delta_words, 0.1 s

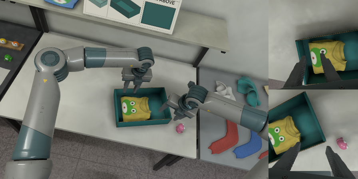R 295 848 404, -12 98 16, 90 17 -40, 75. L 99 831 515, -10 99 3, 99 10 10, 42. Base. Camera 1745, 12 84 53, 99 -14 0

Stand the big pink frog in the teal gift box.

R right 21 near 7 tipnear 3 cw 10 L left 44 up 6 near 2 tipnear 1 cw 2 tipright 1 B500500500
